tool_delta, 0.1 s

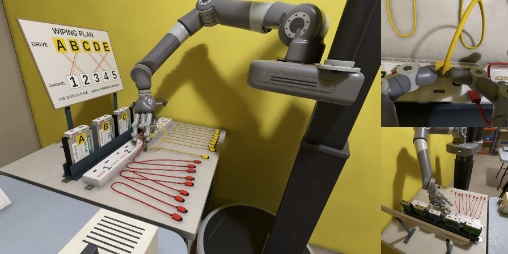R -165 393 825, 15 98 -15, -23 -12 -97, 16, tips 0 -22 159, 30 95 176, 0 17 160, -30 96 176. Base. Camera 454, 3 39 92, 100 -8 0

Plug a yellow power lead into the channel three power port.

R493501488502495503485t500512493i500500500m500482490r500500500 B500500500
